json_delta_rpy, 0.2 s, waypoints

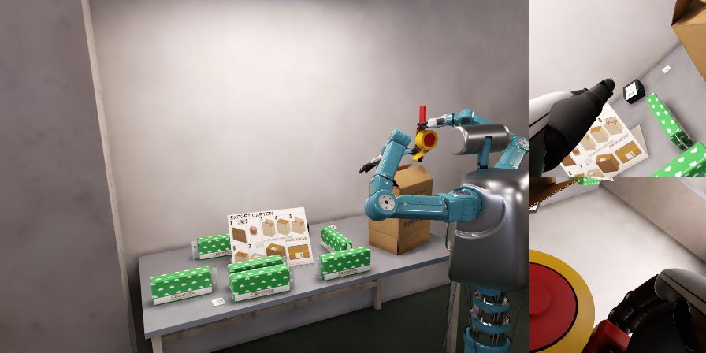R 485 -417 1429, 87 -47 -15, 47 88 0, 16, tips 14 29 124, 23 60 126, 7 61 126. L 386 240 1251, 8 -3 -100, -94 34 -9, 30, tips 55 -104 74, 27 -144 97, 4 -153 102. Base. Camera -341 1588 1607, 71 -67 -21, -69 -72 -5

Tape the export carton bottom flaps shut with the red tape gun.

{"right": {"position": {"x": -4.5, "y": -16.9, "z": 8.2}, "rotation": {"roll": 0.1, "pitch": -0.7, "yaw": -1.5}, "grip": 0.01, "thumb": {"thumb_x": -1.7, "thumb_y": 23.3, "thumb_z": -8.1}, "index": {"index_x": -2.0, "index_y": -13.6, "index_z": -5.0}, "middle": {"middle_x": -0.7, "middle_y": -10.0, "middle_z": -4.1}}, "left": {"position": {"x": -0.2, "y": 0.2, "z": 0.0}, "thumb": {"thumb_x": -0.6, "thumb_y": -0.3, "thumb_z": 0.1}, "index": {"index_x": -0.2, "index_y": 0.0, "index_z": -0.1}, "middle": {"middle_x": 0.0, "middle_y": -0.2, "middle_z": -0.2}}, "base": {"forward": 0.1, "left": 0.0, "turn_left": 0.0}}
